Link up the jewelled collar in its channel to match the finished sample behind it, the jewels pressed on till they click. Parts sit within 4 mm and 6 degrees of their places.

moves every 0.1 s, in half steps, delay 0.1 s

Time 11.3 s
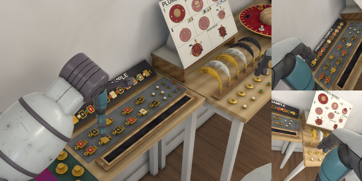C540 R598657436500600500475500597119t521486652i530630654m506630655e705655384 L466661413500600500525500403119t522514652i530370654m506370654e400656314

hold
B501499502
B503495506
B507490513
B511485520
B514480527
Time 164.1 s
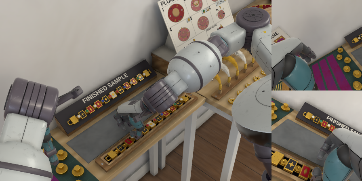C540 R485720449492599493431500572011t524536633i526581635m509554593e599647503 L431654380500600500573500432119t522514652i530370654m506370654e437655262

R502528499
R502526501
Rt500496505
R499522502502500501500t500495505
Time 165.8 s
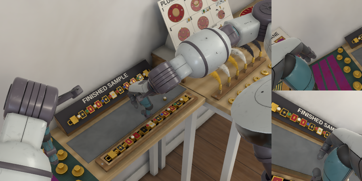C540 R496713472500600501444499583012t524535634i526581635m509554593e612641503 L431654380500600500573500432119t522514652i530370654m506370654e437655263

R557498619509528482500
R557502619509528482500e533494499
R559508619507528481500e525496498
R558516617507528481500e517502498
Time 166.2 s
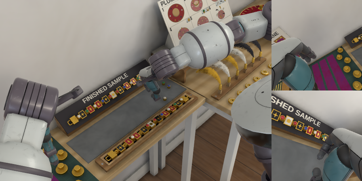C540 R509714496512599505461500592012t524535633i526581635m509554593e621641504 L431654380500600500573500432119t522514652i530370654m506370654e437655263

R555528612505528481500e513508499
R550538600505524483500e506512502
R534532575503518488500
R523526547504510493500
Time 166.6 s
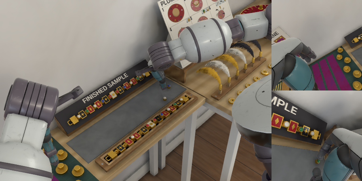C540 R520718518525597504479501598012t524535633i526581635m509554593e625642504 L431654380500600500573500432119t522514652i530370654m506370654e437655263

R511514522503504497500
hold
hold
hold
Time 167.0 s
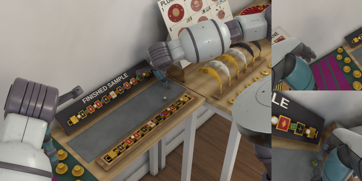C540 R523721525528596504484500599012t524535633i526581635m509554593e625644504 L431654380500600500573500432119t522514652i530370654m506370654e437655263

R505504512
R509510521
R509520521
R503528511t500499500i500499500
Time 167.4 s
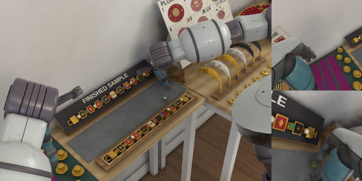C540 R524722527528596504484500599012t524535633i526581635m509554593e626644504 L431654380500600500573500432119t522514652i530370654m506370654e437655263

R499526504t500503500i501495500
R498518501
R500508500t500504500i501495500
Rt500503500i500496501
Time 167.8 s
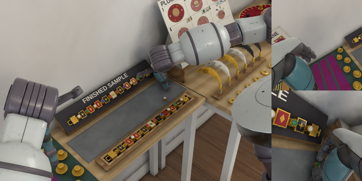C540 R524727529528596505484500599008t524537633i527577635m509554593e625646504 L431654380500600500573500432119t522514652i530370654m506370654e437655263

R501504498501500498500i500496501
Rt500503500i500496501
Rt500503500i501496501
Rt500504500i501496501
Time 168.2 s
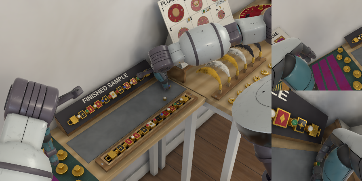C540 R524727528529596505484499599002t524541634i527572635m509554593e625646504 L431654380500600500573500432119t522514652i530370654m506370654e437655263

Rt500500499i500499500
Rt500503498i500498499m500500498
Rt501505497i501496497m500499496
R501500498t501506497i501495497
R501490498t501507498i501494498m500500496
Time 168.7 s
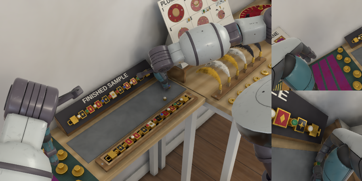C540 R524727528529596505484499599001t524541633i527571635m509554592e625646504 L431654380500600500573500432119t522514652i530370654m506370654e437655263

R500476500m500500496
R498462499t500504499i500496499m500500496
R494456490t500501499i500498499m500500496
R491456479500496500500m500500496e496478499
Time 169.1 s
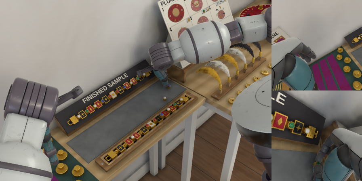C540 R524723528529596505484500599000t525543633i527571635m509554586e626645504 L431654380500600500573500432119t522514652i530370654m506370654e437655263

R480458457500492500500e486476496
R466462427500486500500t500503499i500497499m500501498e474474497
R452474400500480500500e459478497 Le499502502
R444486386500476500500e445484498
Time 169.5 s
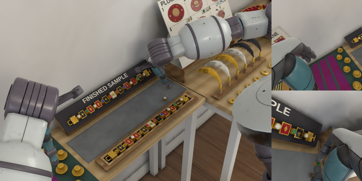C540 R521714520528596506479500598000t524542633i527571635m509554582e624640504 L431654380500600500573500432119t522514652i530370654m506370654e437655262

R441500379501476498500t501504499i501496498e434490499
R439500378500476500500i501495498m500501499e427486495 Le501498498
R442500377498476499500t501505498i501495497m500501498e420484491
R444502375498476499500t501506498i501494497m500501498e420492491
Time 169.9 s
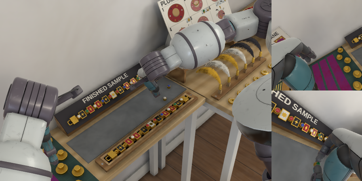C540 R509712496526596512463498593000t524542633i527571635m509555581e611637503 L431654380500600500573500432119t522514652i530370654m506370654e437654262

R439496378498476499500e413486485
R439500378498476499500t500507498i501493497m500500499
R442504377498476499500
R439500378499478502500t500504498i501495497m500500499
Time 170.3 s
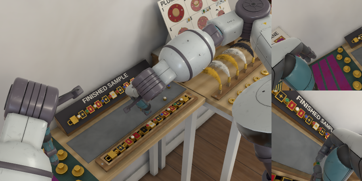C540 R498713471525595516448499585000t525543633i527571635m509556579e593635499 L431654380500600500573499432119t522514652i530370654m506370654e437655263

R445510382498478501500t501505498i501494497
R447524389498478499500t501503499i501496498e407506467
R458532410498482499500e419508468
R469530438500488500500t501505498i501495497
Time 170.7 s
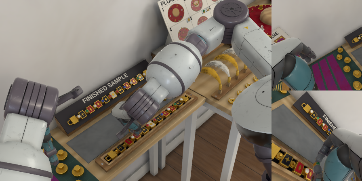C540 R487714449522596519436499577000t524543633i527570635m509556579e573635493 L431654380500600500573500432119t522514652i530370654m506370654e437655263

R484520467499494502500t501504498
R495510488t500503499i500496498m500500501
R501502498m500500502
hold
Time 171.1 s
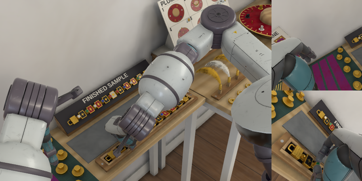C540 R482719438521595522431499572000t525542633i527570635m509556579e564637489 L431654380500600500573500432119t522514652i530370654m506370654e437655263

Rm500499502
hold
R498498501
R495496505
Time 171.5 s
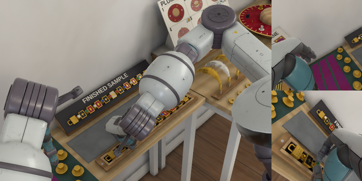C540 R482719438520596521431499572000t524542634i527570635m509555581e565637489 L431654380500600500573500432119t522514652i530370654m506370654e437655263

R496500507
R500506508t500502499i500497499
R500512506t500501500i500499500
R499512504t500499500i500501500
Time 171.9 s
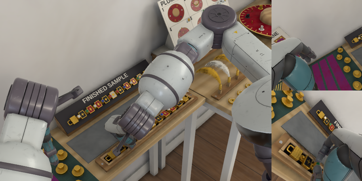C540 R481719439521596521431499572000t524542634i527570636m509555581e565637489 L431654380500600500573500432119t522514652i530370654m506370654e437655263

hold
R500502500t500499500
Rt500499500i500501500
Rt500496500i499505500m500499504
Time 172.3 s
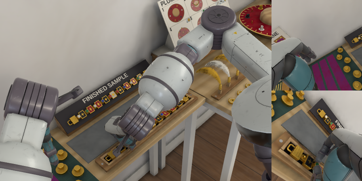C540 R481721439521596521431499572002t524541634i527571636m509555581e565638489 L431654380500600500573500432119t522514652i530370654m506370654e437655263

Rt500493500i499509500m500500507
Rt500495499m500500508
Rm500500507
hold
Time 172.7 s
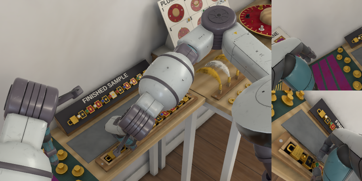C540 R481721439520596521431499572009t524536634i526578636m509554586e565638489 L431654380500600500573500432119t522514652i530370654m506370654e437655263

R502496501495500505500m500500503
R503490503486500515500t500501500
R500484508477500525500
R494484515471500530500
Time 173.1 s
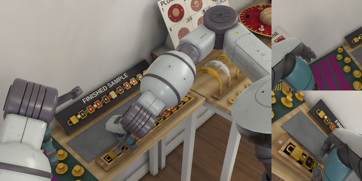C540 R481720439518596519431499572012t524535633i526581636m509554592e569639491 L431654380500600500573500432119t522514652i530370654m506370654e437655263

R489490520471500532500
R484498523473500530500
R485510517480500522500
R494518509489500511500
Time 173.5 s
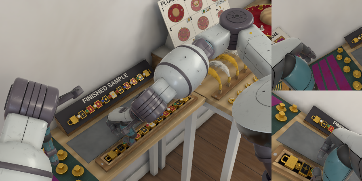C540 R479718441499600500431499572011t524536633i526581636m509554593e585646499 L431654380500600500573500432119t522514652i530370654m506370654e437655263

R500524500
R503524497
R503526497t500499502
Rt500497503
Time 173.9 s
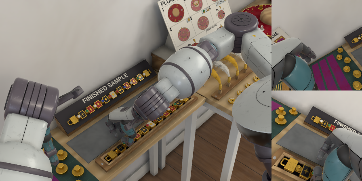C540 R478720442492599493431499572009t524538631i526581636m509554593e588650501 L431654380500600500573500432119t522514652i530370654m506370654e437655263

hold
Rt500495505
Rt500494505
R500516500t500493506
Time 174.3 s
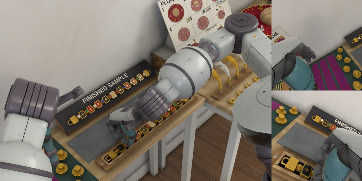C540 R478721442492599493431500572008t524539630i526581636m509554593e588651501 L431654380500600500573500432119t522514652i530370654m506370654e437655263

R500504500t500493507e498492499
R501488502t500492507
R510476511t500492506
R520468524
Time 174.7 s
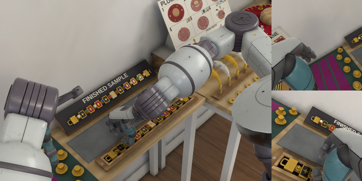C540 R478719442492599493431500572013t524533636i526581636m509554593e589649501 L431654380500600500573500432119t522514652i530370654m506370654e437655263

R538466552502498501500t500502498
R554472577t500504497e602486515
R565484596500496500500t500505497
R572492604t500503498
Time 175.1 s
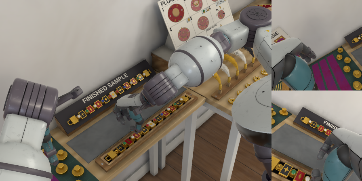C540 R486713454492599493430499571013t524534635i526581636m509554593e602646503 L431654380500600500573500432119t522514652i530370654m506370654e437655262

R573500606500496500500
R573500606e630512495
R573502606500496500500e623508487
R573500606e621510482
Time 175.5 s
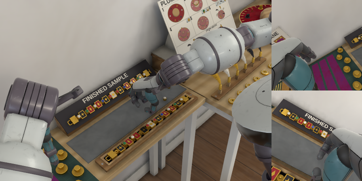C540 R500713476492599493428499569011t524536633i526581636m509554593e628649504 L431654380500600500573500432119t522514652i530370654m506370654e437655262

R575500607500498500500 Le499500502
R576502605500498500500
R574516604499496498500e592520475
R569520605e579512474
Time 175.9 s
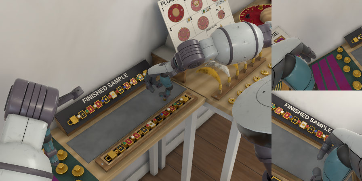C540 R514713495492599493427499568011t524536633i526581636m509554593e652652501 L431654380500600500573500432119t522514652i530370654m506370654e437655263

R569532599500498500500e567516474
R563536589500498500500e556518478
R547534566500498500500
R528526541
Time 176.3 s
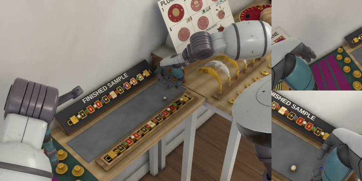C540 R528719517493599492425500566011t524536633i526581636m509554593e666655496 L431654380500600500573500432119t522514652i530370654m506370654e437655263

R512514518
hold
hold
hold
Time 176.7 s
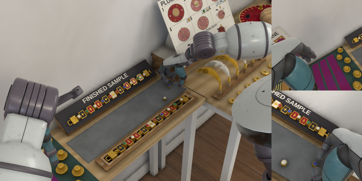C540 R531722521492599492425500566011t524536633i526581636m509554593e669657495 L431654380500600500573500432119t522514652i530370654m506370654e437655263

hold
R493506504
R485514509
R485524509
R491528504i500498500
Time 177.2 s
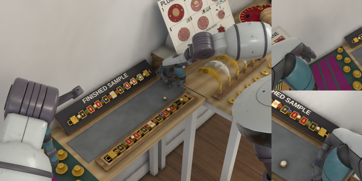C540 R529723522492599492425500566011t524536633i526581636m509554593e667657496 L431654380500600500573500432119t522514652i530370654m506370654e437655263

R498524501t500503500i501494500
R500516500
R500510500t500504500i501494500
Ri501495500
